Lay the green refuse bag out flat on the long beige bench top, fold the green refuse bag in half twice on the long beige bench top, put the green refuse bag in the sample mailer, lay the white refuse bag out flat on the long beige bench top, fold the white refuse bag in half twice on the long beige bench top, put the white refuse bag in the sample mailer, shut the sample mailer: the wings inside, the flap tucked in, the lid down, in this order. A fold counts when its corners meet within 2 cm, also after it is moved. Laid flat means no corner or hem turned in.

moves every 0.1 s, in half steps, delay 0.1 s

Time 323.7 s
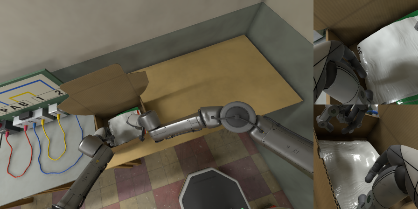C564 R446704311495600495411498545014t516530622i518572624m507547580r489543571e557625294 L410704296515598487548481414014t516470622i518428623m507453580r489457572e416610200

hold
hold
hold
R504466499503500505500e509502511 L502466499506500502500
R506432502505500510500e526492526 L504432501511500505500
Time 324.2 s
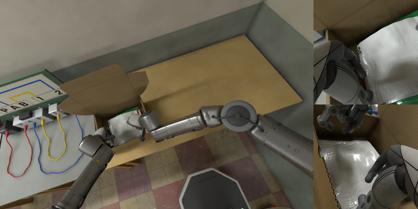C564 R447703311494600495411497545014t516530622i518572624m507547580r489543571e557625294 L410703296515598487548481414014t516470622i518428623m507453580r489457572e416610200

R510408507510500517500e537476536 L505408506518502509500
R516404511510498522500t500498500i500502500 L506402508521504512500t499502500i499498500
R538420513509496519500t499495500i499505500 L515418506518510509500t499506500i499495500
R563442514505494512500t499491500i499508500 L526442505515518504500t499509500i499492500
R587460517502492507500i499507500 L534462504512524501500
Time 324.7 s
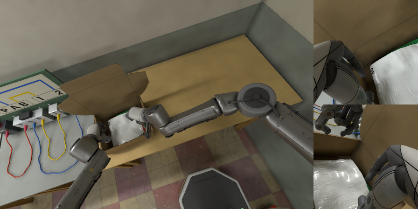C564 R450683313481598503412481544017t516528622i517574624m507547580r489543571e570619305 L411683298507600501545498411017t516472622i517425623m507453580r489457572e416602190

R603474518501490502500e598474549 L541472502508528500500
R612480516500490500500 L544476498506530500500t500502500
R612480516500490500500 L544476498506530500500
R612480516501490498500 L544478498506530500500
R612480516501488498500e605462520 L544478498504530499500
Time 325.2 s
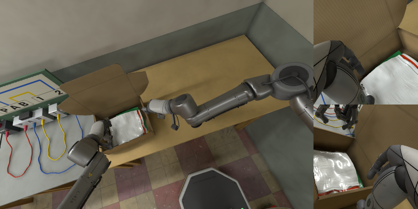C564 R475675318476597504410477536028t515520622i516581624m507547580r489543571e597614318 L421675299507599508522506403027t515480622i517419623m507453580r489457572e417598186

R612480516498488499500e602460513 L544478498504532499500e503490505
R614480517498490499500e607460506 L544478498506532500500
R614478517501490498500 L544476500506530500500
R614482517501490498500 L544480498504530499500
R612480516500490500500 L544476498506530500500
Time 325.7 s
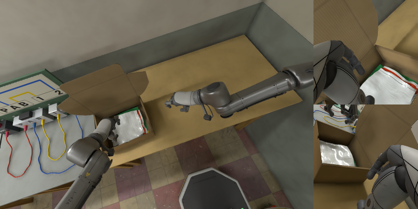C564 R507669324476597503407476526028t515520622i516581624m507547580r489543571e626606321 L433669300510599511490512401028t515480622i517419623m507453580r489457572e418595185

R612480516500490500500 L544478498506530500500
R612480516501490498500 L544476500504532499500
R611480518501490498500e578422462 L544476500504532499500
R611480518500490500500 L544478498504530499500
R613478519500490500500 L544478500506530500500
